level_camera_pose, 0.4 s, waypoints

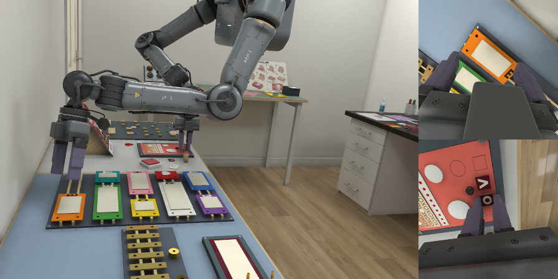R -56 430 1376, 0 100 0, 97 0 25, 19. L -313 349 830, -5 95 -32, -65 21 73, 94. Base. Camera 1276, 3 27 96, 100 -10 0
R486608594500600500597500525019 L422587458495595468435521573094 B500500500

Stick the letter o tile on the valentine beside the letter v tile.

R486608594500600500597500526034 L422587457
